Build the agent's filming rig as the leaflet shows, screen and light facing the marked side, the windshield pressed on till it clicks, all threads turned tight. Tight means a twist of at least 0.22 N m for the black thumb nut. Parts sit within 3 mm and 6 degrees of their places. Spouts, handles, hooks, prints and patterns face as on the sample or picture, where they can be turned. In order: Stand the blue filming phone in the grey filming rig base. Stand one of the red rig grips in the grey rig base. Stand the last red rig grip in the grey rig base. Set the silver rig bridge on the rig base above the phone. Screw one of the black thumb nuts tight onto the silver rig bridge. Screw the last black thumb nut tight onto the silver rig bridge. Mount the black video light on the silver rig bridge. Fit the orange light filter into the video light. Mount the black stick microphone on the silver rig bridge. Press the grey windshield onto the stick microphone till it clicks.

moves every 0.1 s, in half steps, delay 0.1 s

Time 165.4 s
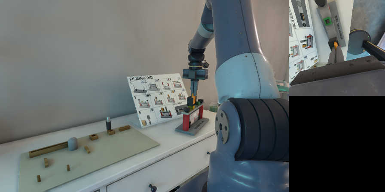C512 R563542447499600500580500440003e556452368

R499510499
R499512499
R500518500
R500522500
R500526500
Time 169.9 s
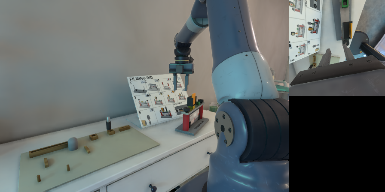C512 R540537444499600500592501461042e548450365

R403524489500464500500
R404522488500464500500
R408522489501464501500
R411522489501464501500
R408522489500464500500
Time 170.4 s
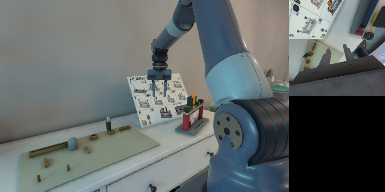C512 R516543442500600500600500491042e540452366

R410520491500464500500
R410520491501464501500
R410522488501464501500
R407522488500464500500
R406522489500466500500
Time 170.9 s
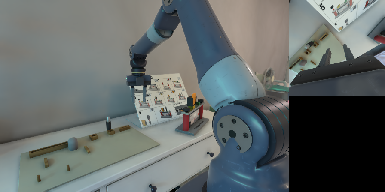C512 R491549439500600500597500525042e528457369

R403522489501466501500
R401524488501466501500
R404526488500468500500
R414530489499474501500
R432530492499480501500
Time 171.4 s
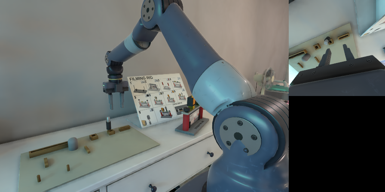C512 R465556436500600500584500554042e514466373

R458528495501486501500
R478524496501490501500
R493514498
hold
hold
